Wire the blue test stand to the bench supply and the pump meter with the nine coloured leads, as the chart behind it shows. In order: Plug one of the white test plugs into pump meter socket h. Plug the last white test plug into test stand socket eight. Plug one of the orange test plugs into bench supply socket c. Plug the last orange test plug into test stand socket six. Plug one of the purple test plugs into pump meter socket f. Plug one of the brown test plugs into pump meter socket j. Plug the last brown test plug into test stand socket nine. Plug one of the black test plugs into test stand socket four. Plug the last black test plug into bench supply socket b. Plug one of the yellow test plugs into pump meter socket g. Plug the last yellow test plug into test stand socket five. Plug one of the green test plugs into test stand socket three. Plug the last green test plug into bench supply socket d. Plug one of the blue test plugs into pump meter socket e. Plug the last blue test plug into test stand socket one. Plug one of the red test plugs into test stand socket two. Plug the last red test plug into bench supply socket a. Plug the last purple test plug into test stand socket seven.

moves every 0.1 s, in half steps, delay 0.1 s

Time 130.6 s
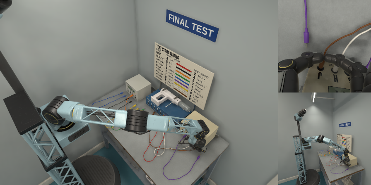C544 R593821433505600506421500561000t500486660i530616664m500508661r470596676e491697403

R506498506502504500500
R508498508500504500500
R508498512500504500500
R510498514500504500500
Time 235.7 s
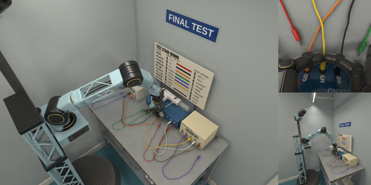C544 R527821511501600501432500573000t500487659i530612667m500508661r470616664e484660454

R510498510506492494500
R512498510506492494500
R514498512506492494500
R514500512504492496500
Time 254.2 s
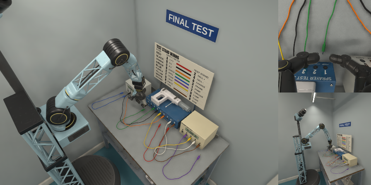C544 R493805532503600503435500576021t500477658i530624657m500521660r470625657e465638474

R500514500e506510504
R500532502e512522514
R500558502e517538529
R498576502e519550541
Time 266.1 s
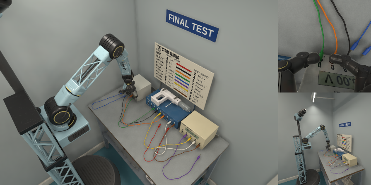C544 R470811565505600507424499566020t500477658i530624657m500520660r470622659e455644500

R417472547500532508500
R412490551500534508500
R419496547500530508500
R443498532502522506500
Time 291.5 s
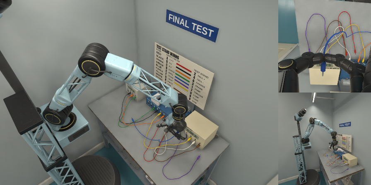C544 R546747414501600501434500575000t500488658i530615666m500508661r470618663e449615424

hold
hold
R498500502
hold
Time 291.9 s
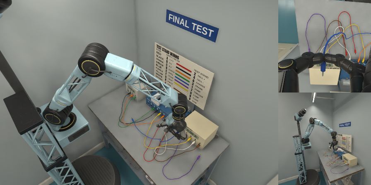C544 R546747414501600501434500575000t500488658i530615666m500508661r470618663e449615424

hold
hold
hold
hold
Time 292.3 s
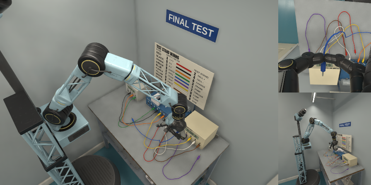C544 R546747414501600501434500575000t500488658i530615666m500508661r470618663e449615424

hold
hold
hold
hold
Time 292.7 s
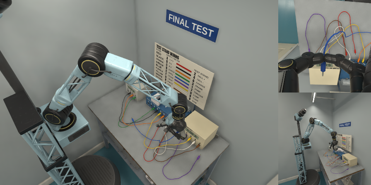C544 R546747414501600501434500575000t500488658i530615666m500508661r470618663e449615424

R510498486
R521498469500498500500
R532500447
R542500435500496500500
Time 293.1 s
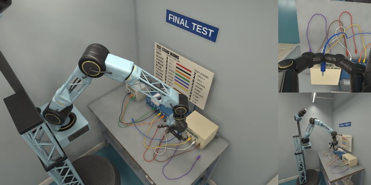C544 R548746412501600501434500575000t500488658i530615666m500508661r470618663e450616422

R544500431
R542500437500496498500
R530500451
R519502469
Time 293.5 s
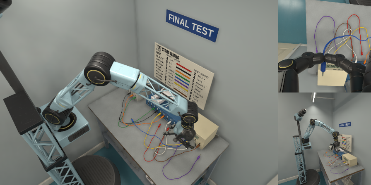C544 R557746398501600501432499573000t500488658i530615666m500508661r470618663e456623416

R502512494
R486530514
R469558537
R458582551
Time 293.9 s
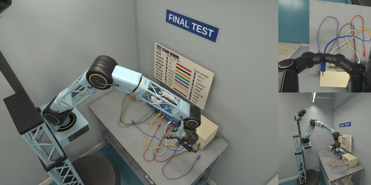C544 R558749396501600501432500573000t500488658i530615666m500508661r470618663e457625414

R448598562
R446602564e515506530
R442604564
R446604568
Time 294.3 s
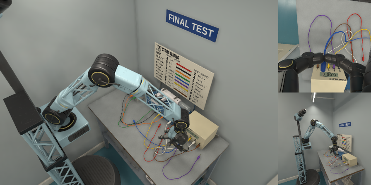C544 R548768407501600501432500573000t500488658i530615666m500508661r470618663e459625418

R454606569
R468604575i500503498r500502498
R493600584
R519594589i500503498
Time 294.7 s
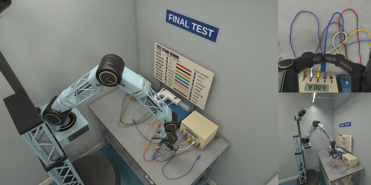C544 R539790421501600501432500573000t500488658i530615665m500508661r470618663e466631424

R543584593i500503498
R559576592e556578564
R571568592i500503498
R573564588
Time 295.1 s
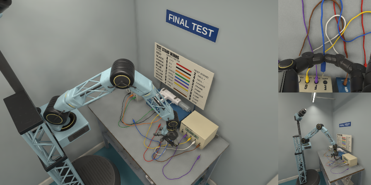C544 R546808440501600501432500573000t500488658i530618663m500508661r470620661e477646436

R566556574
R556546558
R539532539
R525518523
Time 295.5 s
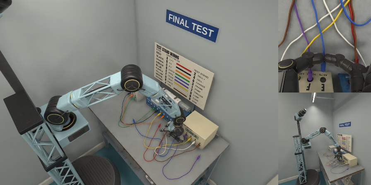C544 R560820456500600501432500573000t500488658i530620661m500507660r470620661e486662446

R512508510
hold
hold
R502498502500502498500
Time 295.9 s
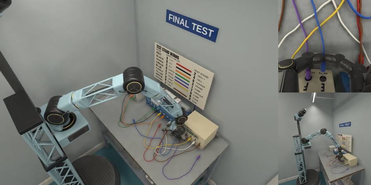C544 R563823459501600501431500572000t500488658i530620661m500507660r470620661e487666447

hold
Ri500501499r500499501
R502498506500506500500t500505497m500491495
R504498510500508500500
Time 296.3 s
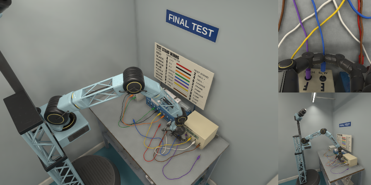C544 R563823459501600501431500572000t500488658i530620661m500507660r470620660e487666447

R506498514500508500500
R508498516500510498500i500499501
R510500514r500501500
R512502514
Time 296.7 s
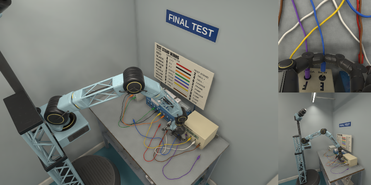C544 R563823460501600501431500573000t500488658i530621660m500507661r470619662e487666448

R514504516i500501499r500501499
R500500502500500500500r500501498
Rr500501499
R500500500i500499500
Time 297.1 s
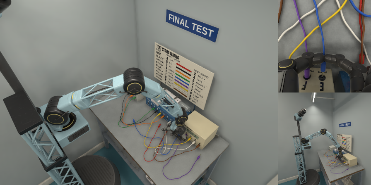C544 R564824460501600502428499570000t500488658i530621660m500507661r470620661e488667447

R500502502t500503498i500499501m500492496
hold
R500500502
hold
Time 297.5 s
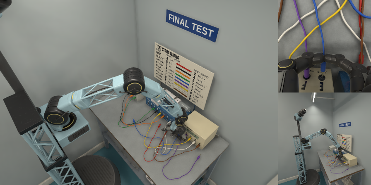C544 R564823460501600502429500570000t500487658i530621660m500507661r470620661e488667447

R498500498
R490500492
R482496485
R475490477
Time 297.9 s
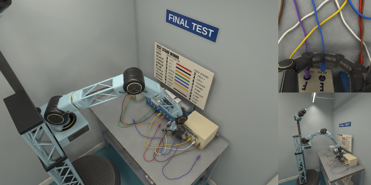C544 R563824459502600502429500571000t500487658i530620661m500507661r470621660e488666446

R477484477
R486480486
R494482494
hold
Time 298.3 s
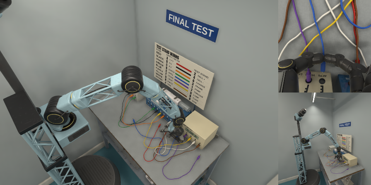C544 R559821455502600502430500572000t500487658i530620661m500507661r470621660e486662444

hold
hold
hold
Rt500503498i500501499r500495504
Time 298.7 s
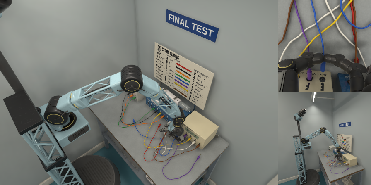C544 R559820455502600501430500572000t500487658i530620661m500507661r470621660e485661444

R498500502
Rr500495504
Rr500495503
R500498500i500499501r500496503
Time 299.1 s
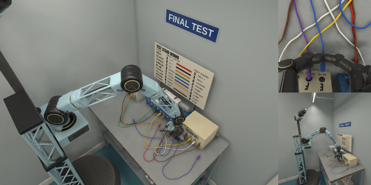C544 R559820455502600501430500572000t500487658i530621660m500507661r470616664e485661444

Rr500496502
Ri500499500r500497502
hold
hold
hold
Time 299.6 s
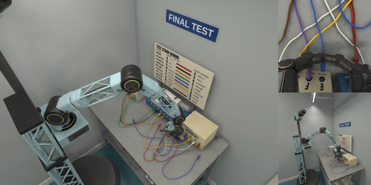C544 R559820455502600501430500572000t500487658i530619661m500507661r470611667e485660444

R500500500
R500500498
hold
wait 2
R504500508500502500500
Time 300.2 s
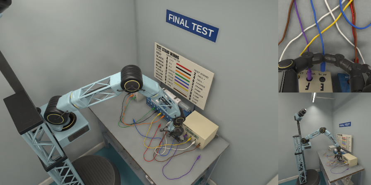C544 R559820455501600501431500572000t500487658i530620660m500507661r470611668e485661444

R510502516500506500500
R517508521500506500500
R517514521498506500500
R512516516
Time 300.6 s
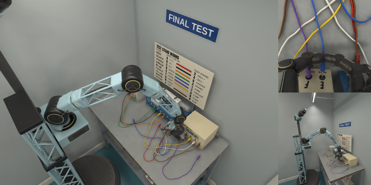C544 R561821458501600501433500574000t500487658i530620660m500507661r470611668e486662446

R508514510
R504508502
hold
hold
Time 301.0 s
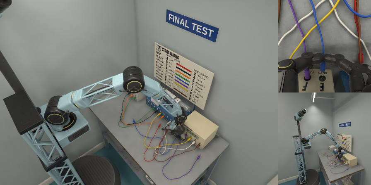C544 R563823460501600501434500575000t500487658i530620660m500507661r470611668e487666449

hold
hold
R502498500502498500500
R506498502502496500500
R508498504502494500500
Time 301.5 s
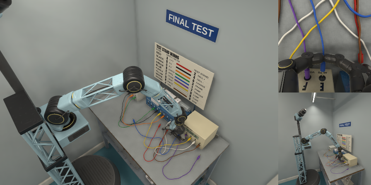C544 R563823460501600501433500575000t500487658i530620660m500507661r470611668e487666448

R508502508
R508504508500498500500
R506506508
R506506508
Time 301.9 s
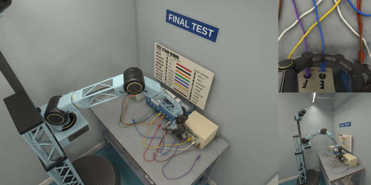C544 R564823461501600502431500573000t500487658i530620660m500507661r470611668e488667448

R506504506
R506502506
R506498506
R506494508i500498502
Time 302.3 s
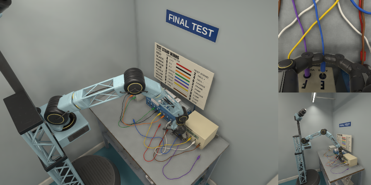C544 R565824461501600502432500573000t500487658i530620660m500507661r470611667e488669448

R506490508r500499501
R504486506r500498501
R504486508t500503498r500499501
R504488508i500501500
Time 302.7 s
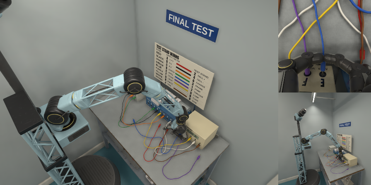C544 R565823462501600502432500573000t500487659i530618662m500507661r470610668e488668448

R504492506
hold
hold
hold
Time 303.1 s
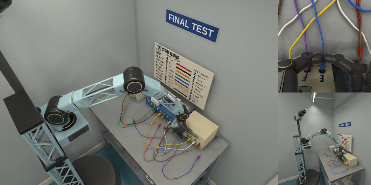C544 R566821463501600502431500573000t500486659i530620662m500507661r470610668e488667449

R502498500502498498500
R504498502504496498500
R508498504504494496500
R508498508504494496500
R508498512504492494500
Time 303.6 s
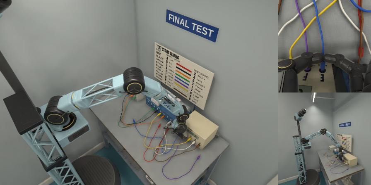C544 R567821463502600503430499571000t500486659i530619662m500507661r470610668e488667447

R510498512506492494500
R512498512
R512498512504498498500
R512498514
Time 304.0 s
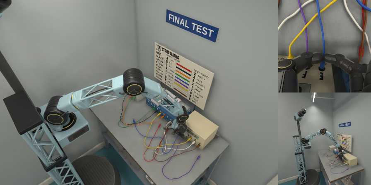C544 R568821464505600506427500568000t500485659i530619662m500507661r470610669e488667444

R512500512i500502498r500502498
R510500512m500495497
R500500500500500500500
R500500502i500502498
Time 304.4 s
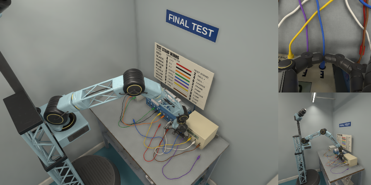C544 R568821464505600507427500568000t500486659i530619662m500507661r470610668e488667444

Ri500502498r500500501
Ri500502498r500498501
hold
Ri500502498r500501499
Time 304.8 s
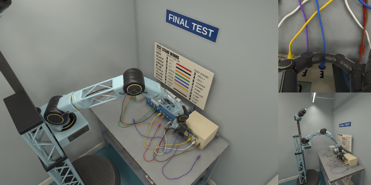C544 R568821464506600506427500568000t500485659i530616664m500508661r470609669e488667445

Rt500499501i500502498m500500501r500502499
R500500504502498500500t500492504i500502498m500504502
Ri500502498r500501499
Rt500493504i500502498m500505502r500503498
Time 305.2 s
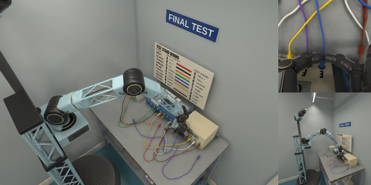C544 R568821465506600507427500568003t500484660i530612667m500509662r470609669e488666444

Ri500502498m500505502
Ri500502498m500505502r500503498
Ri500502498m500505502
Ri500502499m500505502r500503498
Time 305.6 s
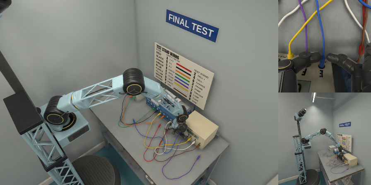C544 R568820465506600507426500568012t500480662i530607671m500515665r470609669e488666444

Ri500502499m500505502
R502504500m500505502r500502499
Ri500502499m500505502
Ri500502499m500505502
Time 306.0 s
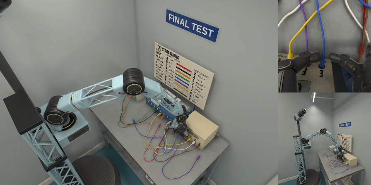C544 R568820465506600507426500568018t500480662i530608670m500521667r470609669e488666444

Ri500502499m500505502r500503498
Rm500505502r500504497
R498492498i500502499m500505502r500505497
R494476494m500505501
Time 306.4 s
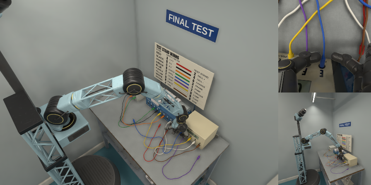C544 R568820465506600506427500568024t500480662i530609670m500527669r470609668e488666444

R494472494500500504500m500505501
Ri500502499m500505501r500499500
R498498500i500502499m500503501r500499500
Ri500502499m500500501r500498501
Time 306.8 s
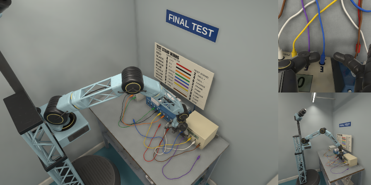C544 R567816464505600506427499568032t500478663i530612667m500533671r470613666e486663443

Rt500500499i500505496m500503501r500506496
R500490500t500499494i500512490m500505494r500512491
R500476500i500512490m500502489
R486462504500494500500m500497490
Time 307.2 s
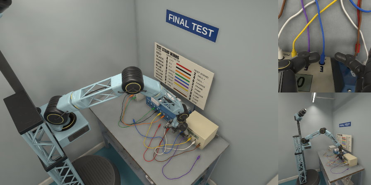C544 R567815464505600507426499568034t500478661i530618663m500535668r470621661e486663443

R464454513500486500500m500493495
R439462524500478502500m500490498r500501499
R417474533500470502500m500490499
R403488537498466502500m500494500
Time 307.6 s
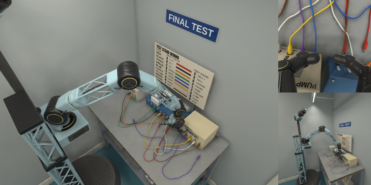C544 R558807467504600507419499559027t500477657i530624658m500527660r470624657e482654443

R399494539498464500500m500495500
R397498541498464502500t500499500i500499500m500498499r500499501
R397498541500464502500i500500499m500498500r500501500e473462519
R399498539500464502500i500501499m500498500e473464523
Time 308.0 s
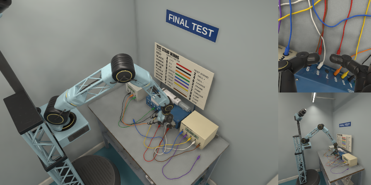C544 R538806475502600506407500536022t500477658i530622659m500521660r470624657e476643444

R397498539498462502500t500502499i500502498m500496498r500498502e475466523
R397498539498464502500t500501500i500504496m500499500r500499500
R399498541498464502500i500505496m500501500r500501499
R397498541498464502500i500503497m500502501
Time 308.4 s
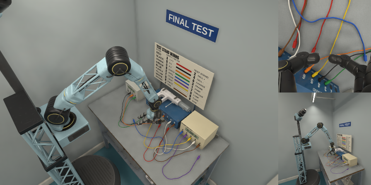C544 R517806483500600506401500511019t500477657i530620661m500519659r470622660e470636449

R399498541498464500500i500503497r500505496
R397498539498464500500i500505496r500503497
R399496539498464500500i500503497
R407496535500466502500
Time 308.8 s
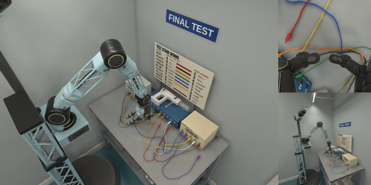C544 R495806491500600504401500484021t500477658i530621661m500521660r470625657e464630457

R421496530500472502500i500505496
R441498522500480502500i500505496
R461498517500486500500
R478498509500492500500i500503497
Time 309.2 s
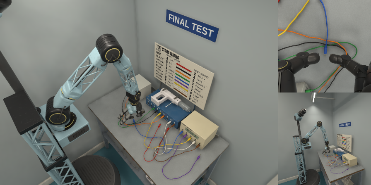C544 R480805497499600504406500467021t500477658i530623659m500521660r470625657e458626465

hold
hold
hold
hold
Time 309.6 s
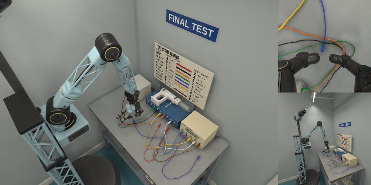C544 R479805497499600504407500464021t500477658i530625657m500521660r470625657e457626466

R500516502498502500500
R500534504498504500500
R500560506500506500500
R502576504500508500500
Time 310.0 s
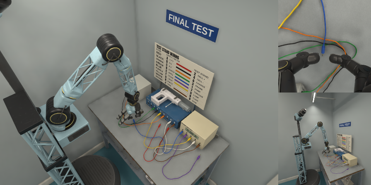C544 R479809498499600503406500466021t500477658i530625657m500521660r470625657e459628469

R500582502
R500574502498504500500
R498554500
R500534500
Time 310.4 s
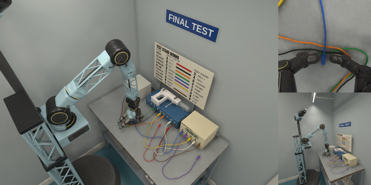C544 R479825499498600503405499470021t500477658i530625657m500521660r470625657e466641478

R500516500
R500504500
hold
Rm500500501
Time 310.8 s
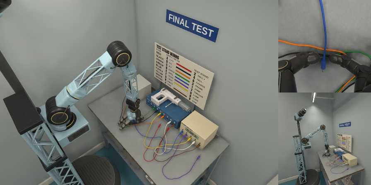C544 R479828499498600503405499470020t500477658i530625657m500520659r470625657e468645481

Rt500502500m500499501
Rt500505500m500496501
hold
Rt500504500m500496500
Rt500503500m500495500
